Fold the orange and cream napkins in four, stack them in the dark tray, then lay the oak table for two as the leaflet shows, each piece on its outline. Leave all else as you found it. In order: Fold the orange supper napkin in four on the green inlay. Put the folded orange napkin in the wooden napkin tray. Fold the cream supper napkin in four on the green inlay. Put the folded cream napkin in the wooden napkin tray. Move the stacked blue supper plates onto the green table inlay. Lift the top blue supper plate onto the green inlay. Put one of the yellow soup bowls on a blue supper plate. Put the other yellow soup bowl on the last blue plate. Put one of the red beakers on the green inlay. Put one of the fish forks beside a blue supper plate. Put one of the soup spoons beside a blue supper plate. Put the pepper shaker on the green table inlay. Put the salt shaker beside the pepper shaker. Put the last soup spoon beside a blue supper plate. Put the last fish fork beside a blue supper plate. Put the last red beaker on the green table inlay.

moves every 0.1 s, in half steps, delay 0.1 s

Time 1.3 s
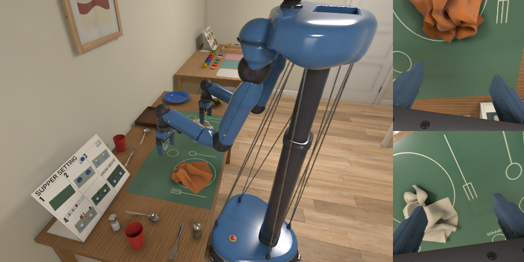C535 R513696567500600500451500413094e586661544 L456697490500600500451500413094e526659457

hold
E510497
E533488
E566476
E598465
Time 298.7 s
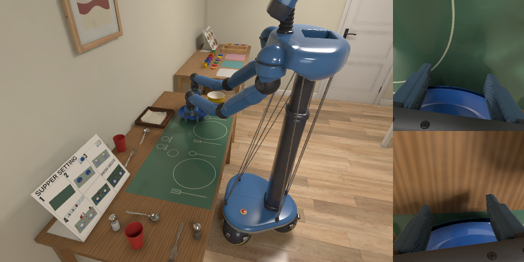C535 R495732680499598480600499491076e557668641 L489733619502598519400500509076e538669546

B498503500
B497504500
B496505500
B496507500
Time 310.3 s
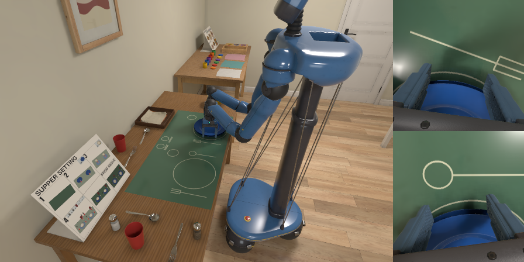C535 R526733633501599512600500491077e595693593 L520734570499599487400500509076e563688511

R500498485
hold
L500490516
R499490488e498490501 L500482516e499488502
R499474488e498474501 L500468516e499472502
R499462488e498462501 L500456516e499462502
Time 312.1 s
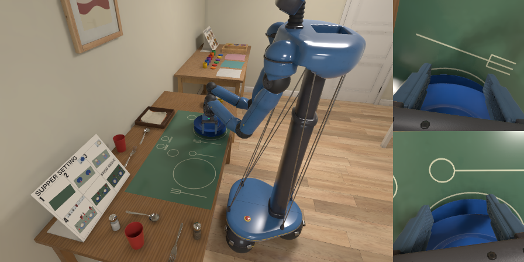C535 R525725632501599512600500491077e595685593 L519726569499599487400500509076e563680510

R486500465 L486494496
R486500465 L486496496
R484500467 L488494495
R484500465 L488494495
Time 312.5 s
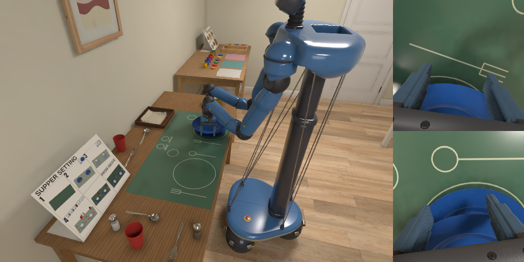C535 R522725628501599512600500491077e594685592 L516726565499599487400500510076e563681508

R486500465 L488496495
R486500465 L488496495
R486500465 L488494495
R488500464 L488494493
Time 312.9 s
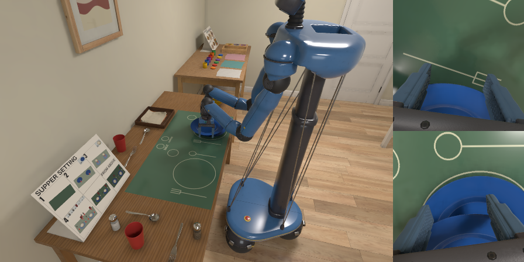C535 R519725623501599512600500491077e592685591 L513726560499599487400500509076e563682506

R488500464 L488494493
R488500466 L490494494
R488500466 L490496494
R490500463 L490496493
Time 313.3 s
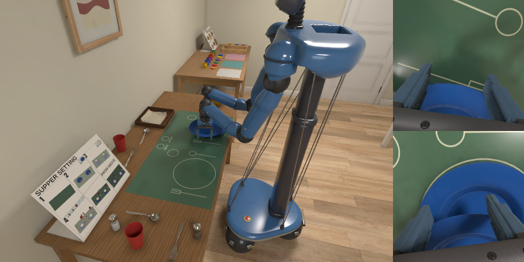C535 R517726618501599512600500491077e591685591 L511727555499599488400500510076e563682503

R490500463 L492494492
R490500463 L492494492
R490500463 L492496492
R492500463 L493496491
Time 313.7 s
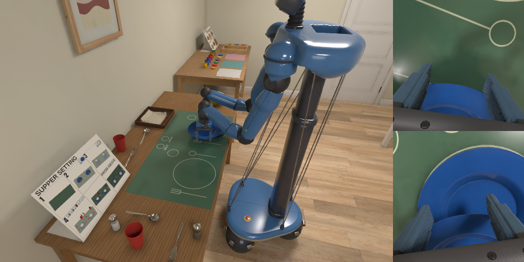C535 R515726613501599512600500491077e590685590 L509727550499599488400500510076e564683501

R492498463 L493496491
R490498463 L492496492
R490500463 L492496492
R492500463 L493494491
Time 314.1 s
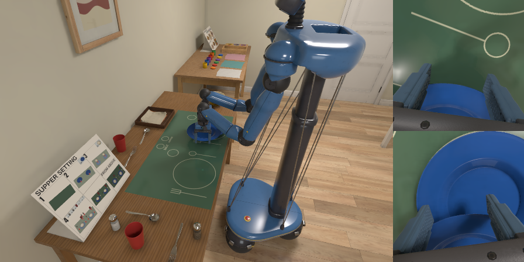C535 R513726608501599512600500491077e589684588 L507727545499599488400500510076e565684498

R492500463 L493494491
R492498463 L493496491
R491498461 L493496490
R491498461 L492496492
